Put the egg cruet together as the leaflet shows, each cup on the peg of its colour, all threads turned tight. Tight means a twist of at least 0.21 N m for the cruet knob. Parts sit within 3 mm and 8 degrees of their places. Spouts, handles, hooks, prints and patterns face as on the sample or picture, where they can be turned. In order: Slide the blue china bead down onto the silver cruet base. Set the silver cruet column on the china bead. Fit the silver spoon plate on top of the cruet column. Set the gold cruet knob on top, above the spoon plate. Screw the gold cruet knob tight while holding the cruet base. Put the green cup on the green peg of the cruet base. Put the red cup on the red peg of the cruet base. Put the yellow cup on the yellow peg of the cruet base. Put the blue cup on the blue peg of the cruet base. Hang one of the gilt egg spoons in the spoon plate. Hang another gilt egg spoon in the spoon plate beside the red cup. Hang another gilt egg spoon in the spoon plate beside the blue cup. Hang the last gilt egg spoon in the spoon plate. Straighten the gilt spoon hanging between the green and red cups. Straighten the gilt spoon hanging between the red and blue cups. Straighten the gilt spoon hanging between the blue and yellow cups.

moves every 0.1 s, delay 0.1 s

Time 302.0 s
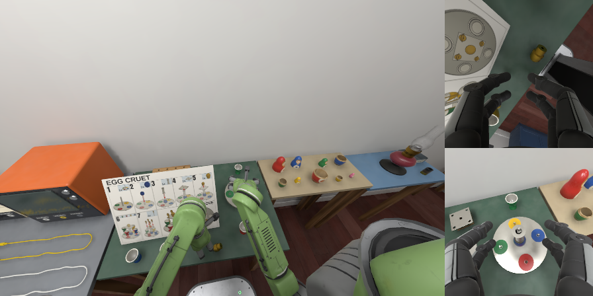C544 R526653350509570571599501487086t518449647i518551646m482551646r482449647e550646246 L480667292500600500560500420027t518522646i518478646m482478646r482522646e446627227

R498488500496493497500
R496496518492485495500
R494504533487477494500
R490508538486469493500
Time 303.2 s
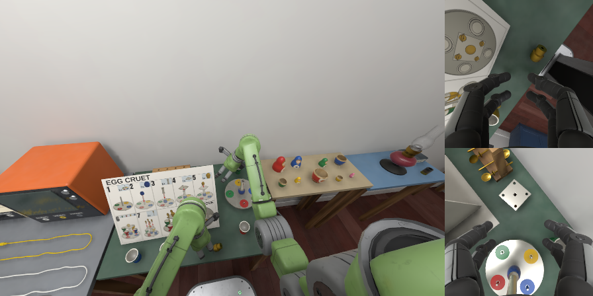C544 R502657371460590517540501592086t518449647i518551647m482551646r482449647e541633289 L480666292500600500560500420027t518522646i518478646m482478646r482522646e446626227

R458510514500461511500
R459510515501465512500
R462509516501472512500
R469507514501479510500
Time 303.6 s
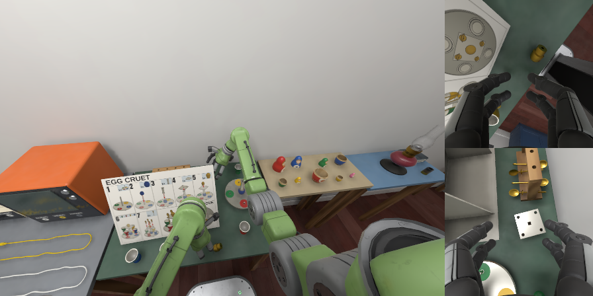C544 R485661376445583489486504599086t518449647i518551647m482551646r482449647e536624306 L480666292500600500560500420027t518522646i518478646m482478646r482522646e446626226

R477505510502487506500
R486503506502493503500
R492502503501497502500
R496500501
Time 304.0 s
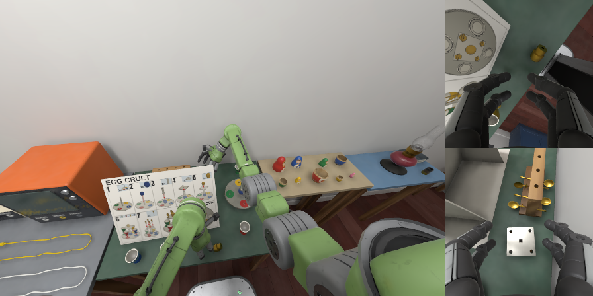C544 R476663380441578480468501595086t518449647i518551647m482551646r482449647e532614317 L480666292500600500560500420027t518522646i518478646m482478646r482522646e446626226

hold
hold
hold
R500509499
R499519499
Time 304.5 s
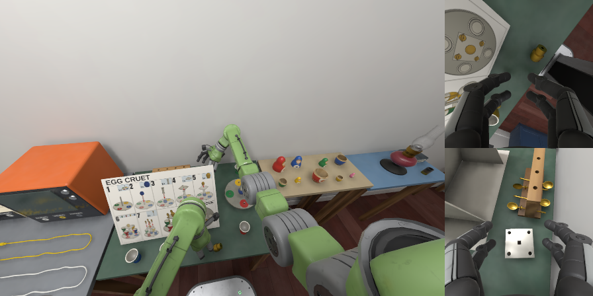C544 R475663381440578480468500595086t518449647i518551647m482551646r482449647e531613318 L480666292500600500560500420027t518522646i518478646m482478646r482522646e446626226

R499524499
R499524499
R500519499
R500514499
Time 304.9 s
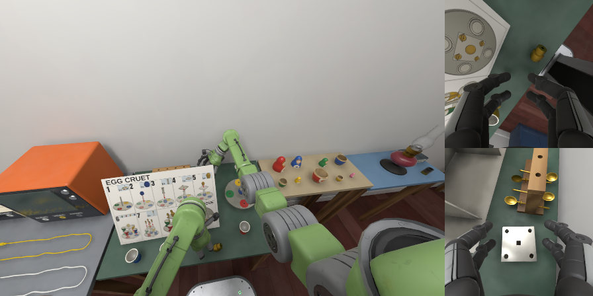C544 R475673381440578480468500595086t518449647i518551647m482551646r482449647e531614319 L480666292500600500560500420027t518522646i518478646m482478646r482522646e446626226

R500508500
R500505499
hold
hold
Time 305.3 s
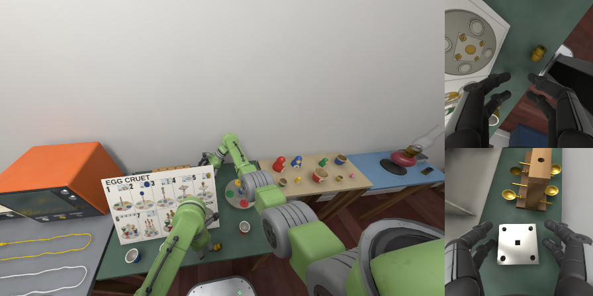C544 R474677381440578480468500595086t518449647i518551647m482551646r482449647e530613320 L480666292500600500560500420027t518522646i518478646m482478646r482522646e446626226

R500499499
hold
Rm500492500r500509500
Rm500485500r500515500
Rm500491502r500510502
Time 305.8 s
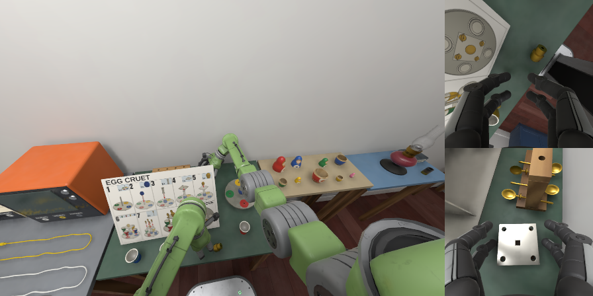C544 R474678381440578480468500595086t518449647i518551647m482547647r482453647e530613320 L480666292500600500560500420027t518522646i518478646m482478646r482522646e446626226

Rm500493502r500507502
Rm500494503r500506503
Rr500506503
Rm500493502r500508502
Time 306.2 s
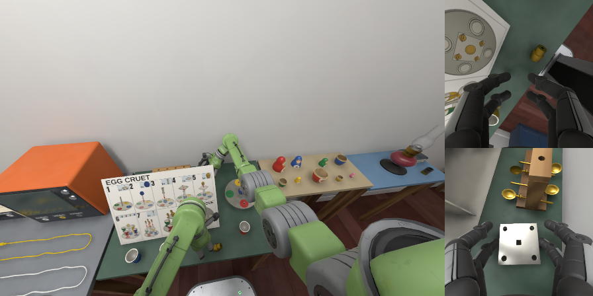C544 R474678381440578480468500595086t518449647i518551647m482542649r482457649e530613320 L480666292500600500560500420027t518522646i518478646m482478646r482522646e446626226

Rm500491501r500509501
Rr500508500
Rm500492500
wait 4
R501498498
hold
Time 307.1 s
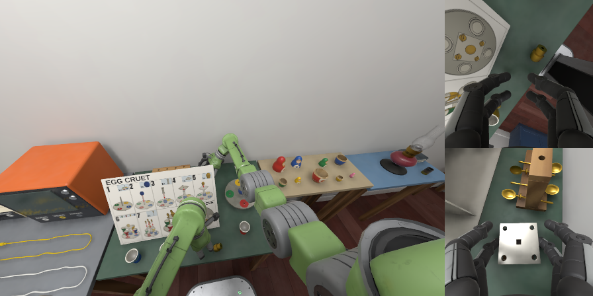C544 R474678381440578480468500595086t518449647i518551647m482541651r482458651e530613320 L480666292500600500560500420027t518522646i518478646m482478646r482522646e446626226

hold
hold
R501486499
R503474498
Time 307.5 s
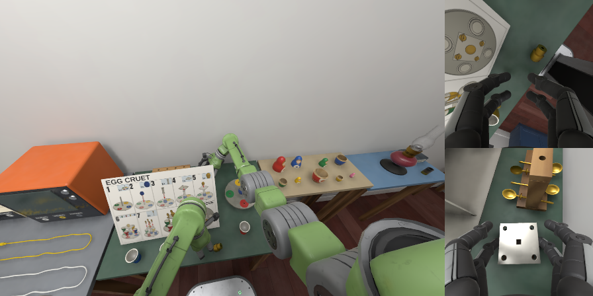C544 R475678381440578480468500595086t518449647i518551647m482541651r482458651e530614320 L480666292500600500560500420027t518522646i518478646m482478646r482522646e446626226

R511468494500506498500
R520468488499513495500
R531469482498523491500e514530462
R537470479498532489500e514530458
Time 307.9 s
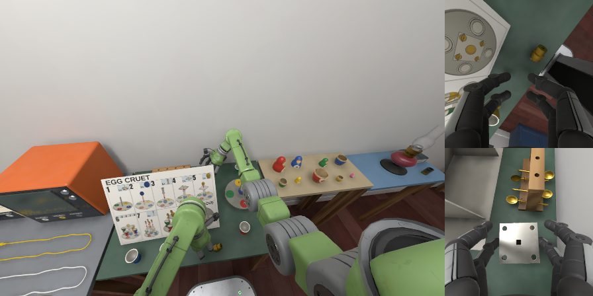C544 R479666379442580485477501597086t518449647i518551647m482541651r482458651e533619312 L480666292500600500560500420027t518522646i518478646m482478646r482522646e446626226

R538474478498538490500
R534475480499540491500
R532478481501541493500
R530477482502541496500
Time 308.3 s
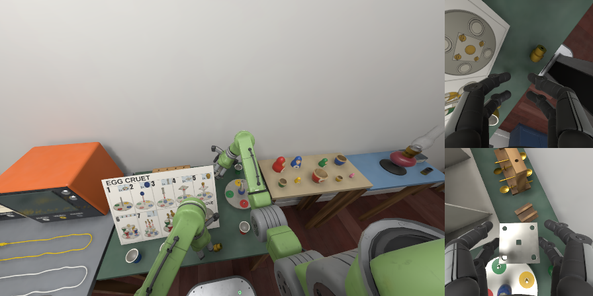C544 R494656371453588512529502596086t518449647i518551647m482541651r482458651e538631294 L480667292500600500560500420027t518522646i518478646m482478646r482522646e446627227

R531479482504541499500
R532479482505541501500
R535481481507540503500e507513463 Le500499500
R537483480509539505500
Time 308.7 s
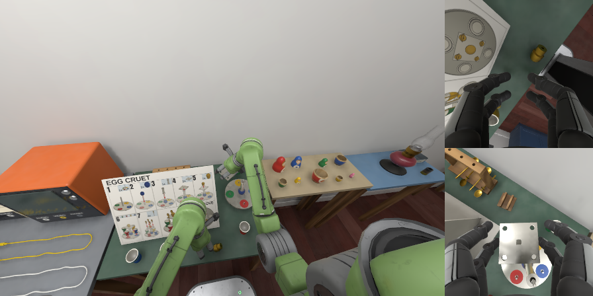C544 R508647365471587540578497562086t518449647i518551647m482541651r482458651e541635277 L480667292500600500560500420027t518522646i518478646m482478646r482522646e446627227

R536491480509533506500
R533498482508525505500
R523507488504515503500
R511511494502506501500
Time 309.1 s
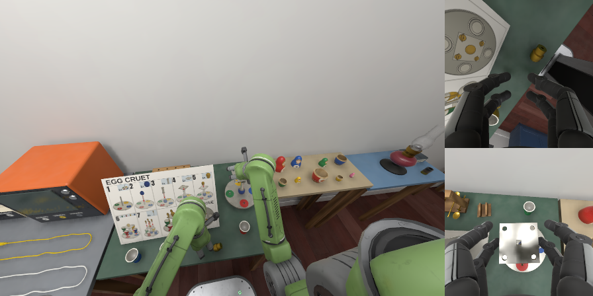C544 R523642358489579560598500519086t518449647i518551647m482541651r482458651e545640261 L480666292500600500560500420027t518522646i518478646m482478646r482522646e446626227

R504511498
R501507499
R500503499
hold
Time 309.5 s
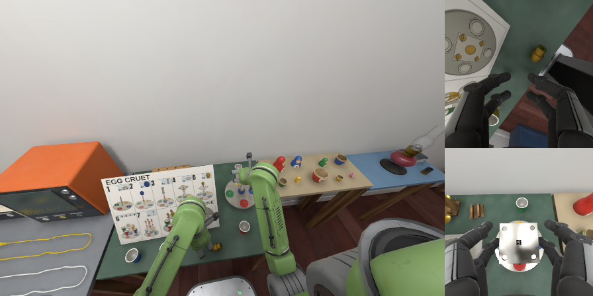C544 R526646356491578562599500514086t518449647i518551647m482541651r482458651e546642256 L480666292500600500560500420027t518522646i518478646m482478646r482522646e446626227

hold
hold
hold
hold
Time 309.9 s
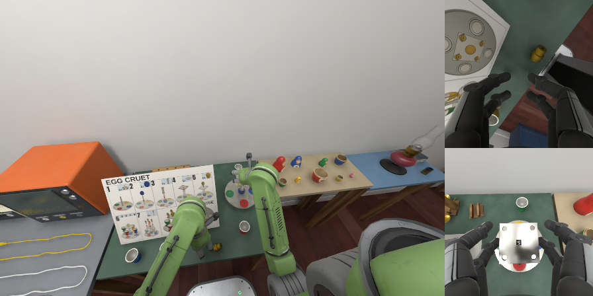C544 R526646356491578562599500514086t518449647i518551647m482541651r482458651e547642256 L480666292500600500560500420027t518522646i518478646m482478646r482522646e446626227

R500499500
hold
hold
hold
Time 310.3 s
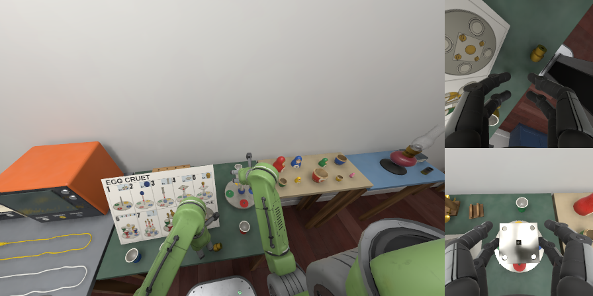C544 R526646356491578562599500514086t518449647i518551647m482541651r482458651e546642256 L480666292500600500560500420027t518522646i518478646m482478646r482522646e446626227

R499500499497500500500
R499500500495501500500
R499500501495501499500
R499500501495500499500
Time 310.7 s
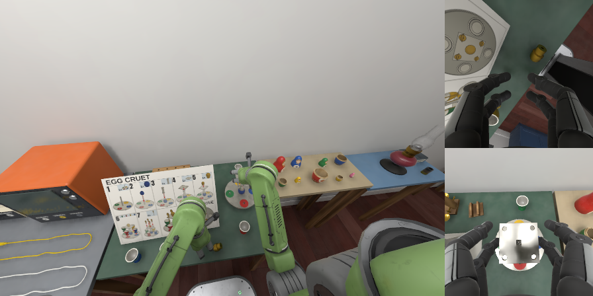C544 R526647357492580559599501513086t518449647i518551647m482541651r482458651e546641258 L480666292500600500560500420027t518522646i518478646m482478646r482522646e446626227

R499499500494500499500
R500499500494500499500
R500502500496500500500
R500505500498500500500
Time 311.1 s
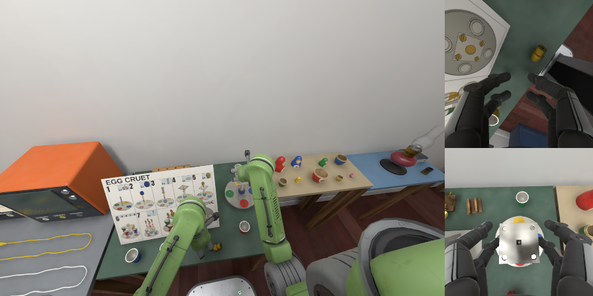C544 R526647357493585553599500513086t518449647i518551647m482541651r482458651e545639263 L480666292500600500560500420027t518522646i518478646m482478646r482522646e446626227

R500506499
R500506499
R500507499
R500505499
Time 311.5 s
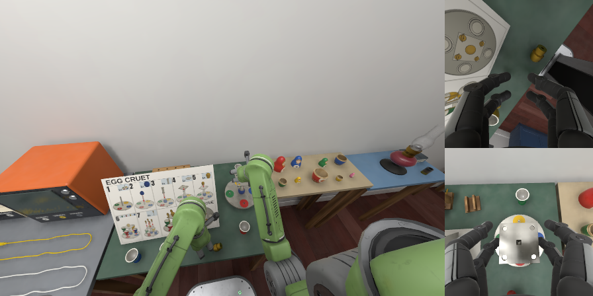C544 R526650357493586551599500513086t518449647i518551647m482541651r482458651e545639263 L480666292500600500560500420027t518522646i518478646m482478646r482522646e446626227

R500502498500499500500
R499500499500497500500
R499500500500495500500
R500499499500494500500
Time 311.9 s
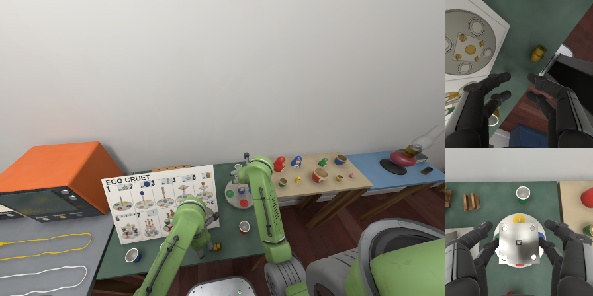C544 R526652357492586551599500515086t518449647i518551647m482540651r482459651e545640262 L480666292500600500560500420027t518522646i518478646m482478646r482522646e446626227

R500498499500494500500
R500498499500496500500
hold
hold
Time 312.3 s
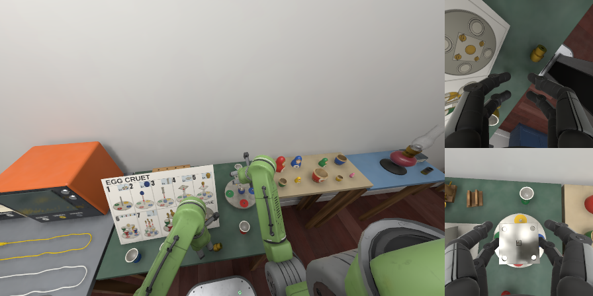C544 R526652357488586550597500523086t518449647i518551647m482541651r482459651e546640262 L480666292500600500560500420027t518522646i518478646m482478646r482522646e446626227

R500500499t500505500i500497500m500511497r500488497 L502500499500510499500t500503500i500497500m500497500r500503500
Rt500509500i500492500m500508497r500491497 L503500498500521499500t500507500i500493500m500493500r500507500
Rt500499500i500501500m500510496r500491496 L504500498501531499500i500493500m500493500r500507500
R500498498t500496500i500503500 L505500498501539498500
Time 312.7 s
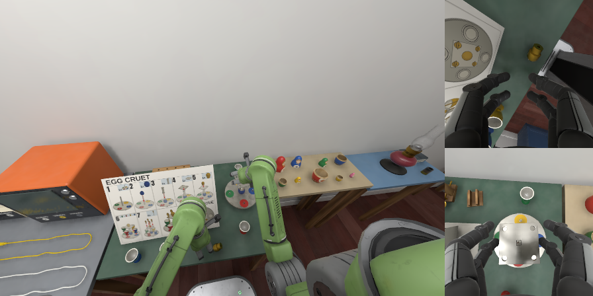C544 R526652357488586550597500523079t518453647i518548646m482546649r482452649e546640262 L481666292501600500548500412033t518525646i518476646m482476646r482524646e446626227

R502492491 L505501498502543498500
R504485484e501500493 L504501499502545498500e500505500
R506480478 L504500498502546498500
R508478477501499500500 L504500498503546498500
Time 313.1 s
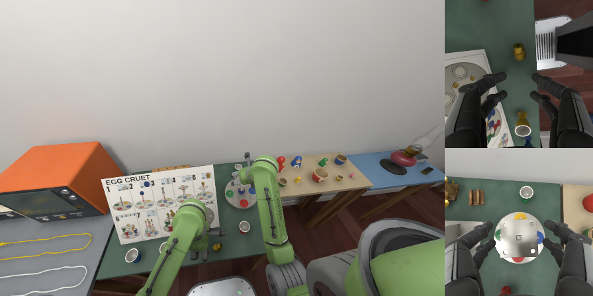C544 R526649354488586550597500523085t518449647i518551647m482551647r482449647e546639261 L483667292504600501489502401041t518528646i518471647m482471647r482529647e446630227

R513481486502496501500 L504500498504546498500
R518488499505492503500e502497498 L504500499504546498500e500504499
R524496515510485506500 L504501499504547498500
R528502525514480507500e504506500 L503501499504547499500e499502499
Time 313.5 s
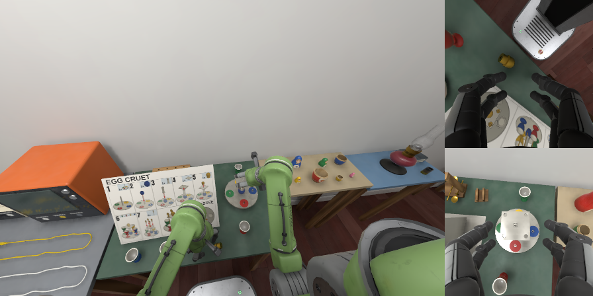C544 R532641349483583553596501529086t518449647i518551647m482552646r482449646e547638258 L484667292508600502429507430041t518528646i518471647m482471647r482529647e446632227

R528503526515481507500 L503500499505546499500
R525502523514485506500e504503503 L504500499506546499500e499503499
R519502517511490504500 L504501499506546499500e499502498
R512500511507494501500e503501504 L503500498506546499500e500503499
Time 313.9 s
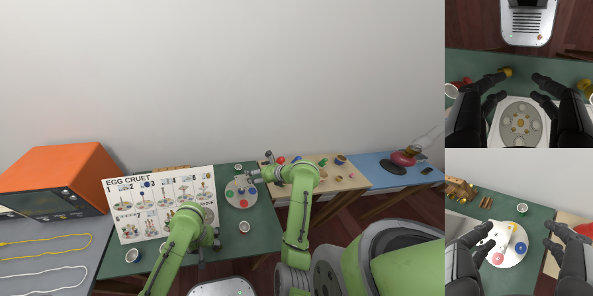C544 R542642359460569560585502553086t518449647i518551646m482552646r482449646e550641259 L486668291512599503401512490041t518529646i518471647m482471647r482529647e445635226

R507500506503497500500 L503501498507545499500e499504499
R504499503502499500500 L503500498507545499500
Re503512509 L504501498507545499500e499503499
R500499500500500500500 L504500499508544499500e499503499
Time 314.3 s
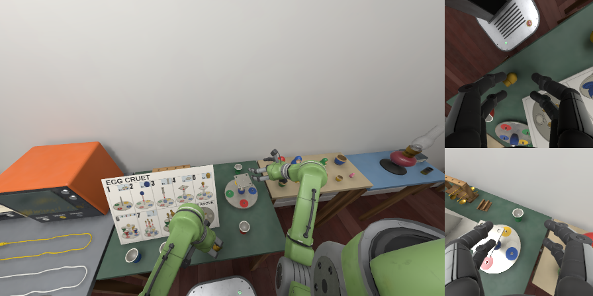C544 R546642363455564562581500558086t518449647i518551646m482552646r482449646e552640261 L488668291515599503417511555041t518529646i518471647m482471647r482529647e445636226

Re501502504 L504500499508539499500e499503499
L504500498507533500500
L503500498505524500500
L502500499503516500500e500499500
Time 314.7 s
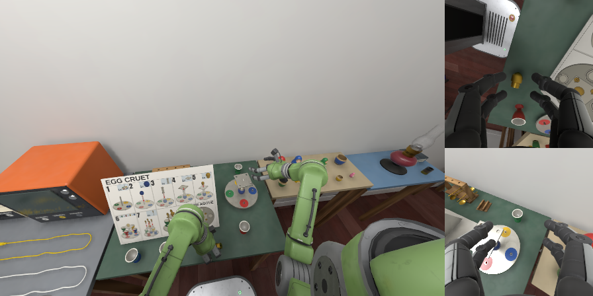C544 R546642363455564562581500559086t518449647i518551646m482552646r482449646e552641263 L490668290518598504460503592041t518529646i518471647m482471647r482529647e445637225

L501500499502509500500
L501500499501505500500
Re501509503
Re501508504 L500500499500501500500e500499500
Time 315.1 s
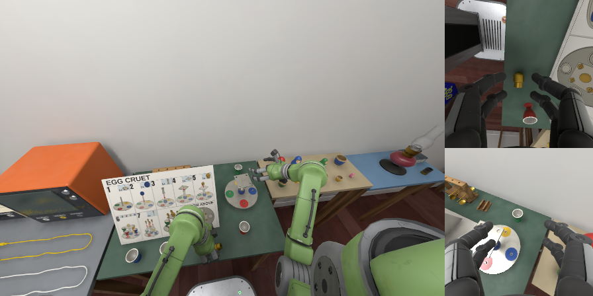C544 R546643363455565562581500558086t518449647i518551646m482552646r482449646e552642262 L490669290519598504476500597041t518529646i518471647m482471647r482529647e445638226

hold
hold
hold
hold
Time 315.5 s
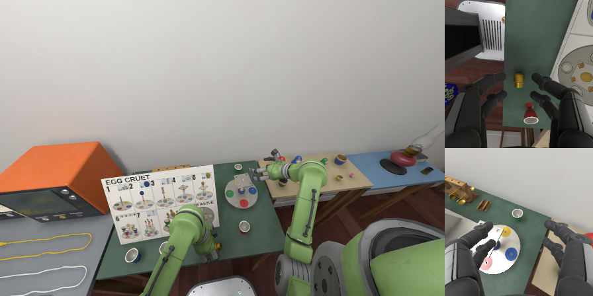C544 R546642363455564562581500558086t518449647i518551646m482552646r482449646e552643263 L490668290519598504477500597041t518529646i518471647m482471647r482529647e445637225

L501508499501499499500
L502517499
L502523499500499498500
L502523500500498498500
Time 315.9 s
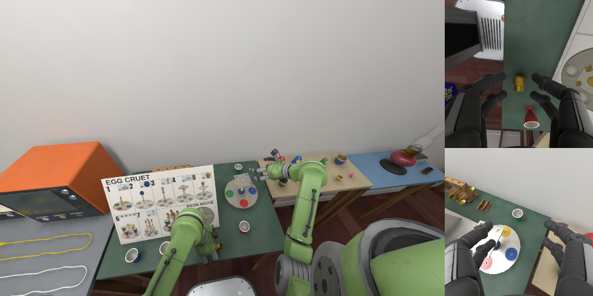C544 R546642363455565562581500558086t518449647i518551646m482552646r482449646e552643263 L491673290520598505477500597041t518529646i518471647m482471647r482529647e444639225

L501519500
L501514499501499499500
L501509499
L500505499
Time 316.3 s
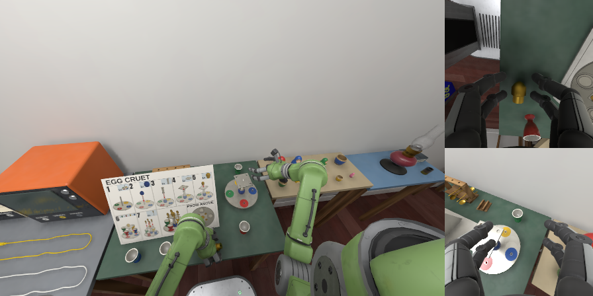C544 R546642363455565562581500558086t518449647i518551646m482552646r482449646e552643263 L492681290522597505475500597041t518529646i518471647m482471647r482529647e443642223

hold
hold
Lm500509500r500491500
Lm500506502r500494502
Lm500506502r500494502
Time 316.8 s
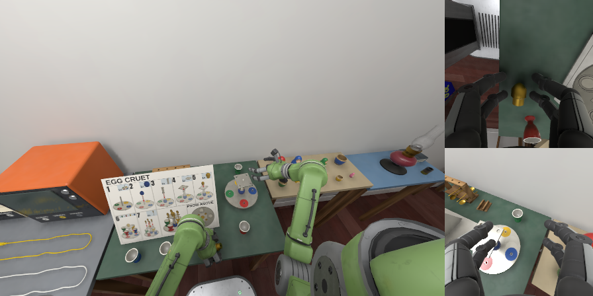C544 R546642363455564562581500558086t518449647i518551646m482552646r482449646e552643263 L492681291522597506474500597041t518529646i518471646m482475647r482525647e443643222

Lm500507501r500493501
Lm500509500r500491500
L500500499m500510499r500490499
Lm500511498r500489498
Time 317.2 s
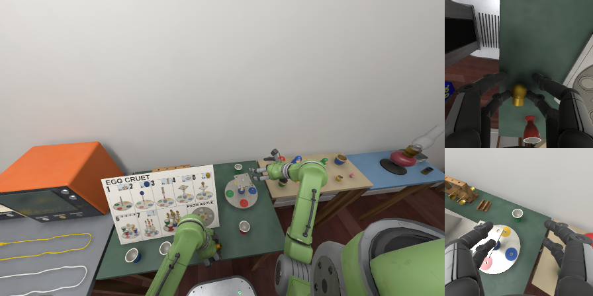C544 R546642363455564562581500558086t518449647i518551646m482552646r482449646e552643263 L492681291522597506475500597041t518529646i518471646m482479649r482520649e443643222

Lr500488497
Lm500511497
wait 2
L501489500
L502478500500498499500
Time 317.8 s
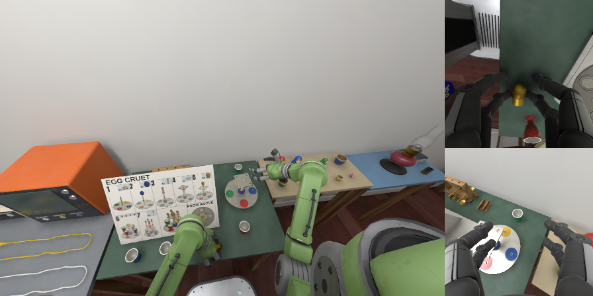C544 R546642363455564562581500558086t518449647i518551646m482552646r482449646e552643263 L492681290522597506475500597041t518529646i518471646m482480649r482520649e443643222

L505477502498488495500
L506483503494477490500
L506489502491468486500
L505493502488463484500
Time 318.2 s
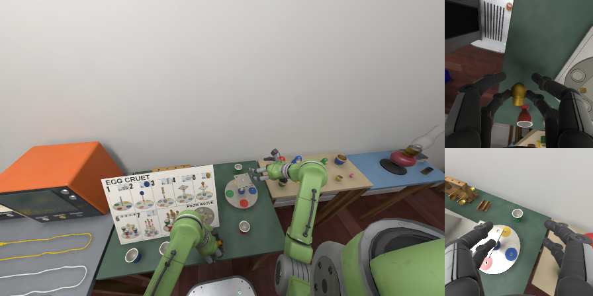C544 R546642363455564562581500558086t518449647i518551646m482552646r482449646e552643263 L494673291528596506459506591041t518529646i518471646m482480649r482520649e444640223

L504496502486462483500
L504497501484462482500
Re500499500 L505498501482463482500e503500487
L505498502480464482500
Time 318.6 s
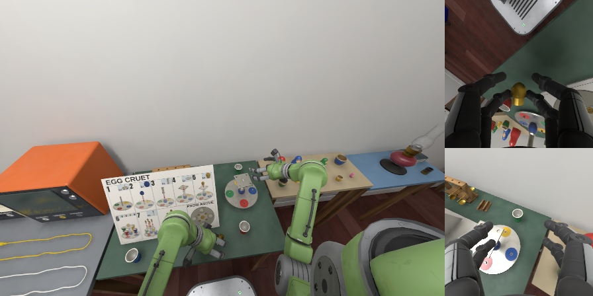C544 R546642363455564562581500558086t518449647i518551646m482552646r482449646e552643263 L496671292547588508423536553041t518529646i518471646m482480649r482520649e444638217

L505498502478466482500
L504498501476467482500
L504498502474469481500
L505499502473470481500
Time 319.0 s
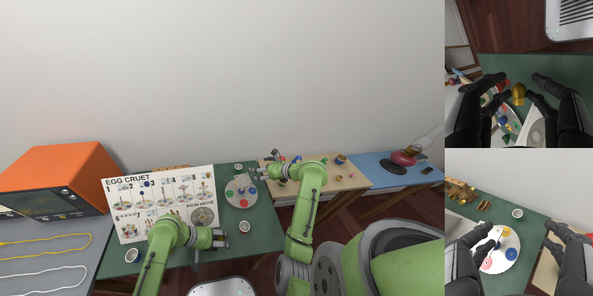C544 R546642363455564562581500558086t518449647i518551646m482552646r482449646e552643263 L499670294564576509424565494041t518529646i518471646m482480649r482520649e446637213

L505499502471472482500
L505499501470473482500
L505498502469475481500
L505499501468477481500
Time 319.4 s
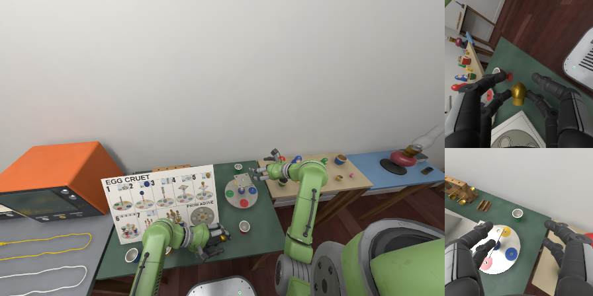C544 R546642363455565562581500558086t518449647i518551646m482552646r482449646e552643263 L502669295579561511457566439041t518529646i518471646m482480649r482520650e449635211

L505499502467480482500
L505500502467482482500
L505500502469485483500
L505502502472487485500
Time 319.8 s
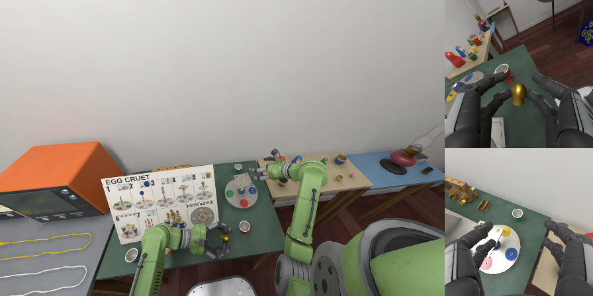C544 R546642363455564562581500558086t518449647i518551646m482552646r482449646e552643263 L504669296590543511496534406041t518529646i518471646m482480649r482520650e451634212

L505507502479491489500
L505512501487495494500
L503514500495498497500
L501514500
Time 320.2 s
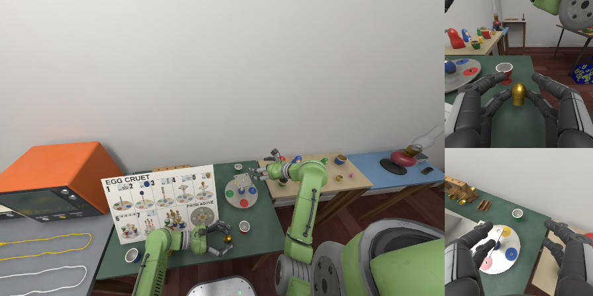C544 R546642363455565562581500558086t518449647i518551646m482552646r482449646e552643263 L507671297594531512512501401041t518529646i518471646m482480649r482520649e451635214

L500511499500500500500
L500506499
L500505499
L499504499
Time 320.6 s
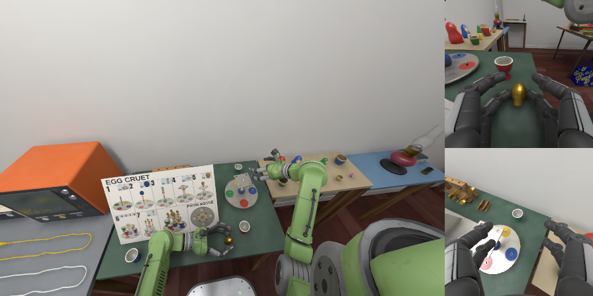C544 R546642363455565562581500558086t518449647i518551646m482552646r482449646e552643263 L507676297594531512513500401041t518529646i518471646m482480649r482520649e451637215

L498502499
L496501498
L494501498
L494501498
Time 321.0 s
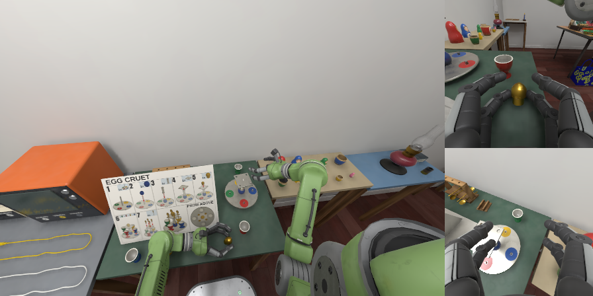C544 R546642363455564562581500558086t518449647i518551646m482552646r482449646e552643263 L507677297594530512513500401041t518529646i518471646m482480649r482520649e451637216

L495501498
L495501498
L495501499
L496501499
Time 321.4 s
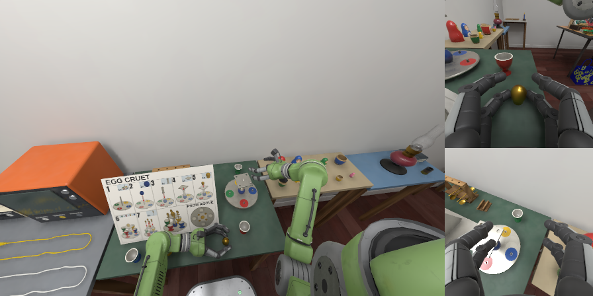C544 R546642363455565562581500558086t518449647i518551646m482552646r482449646e552643263 L504677297594531512513500401041t518529646i518471646m482480649r482520649e452637215

L497501499
L497500499
L498500499
hold
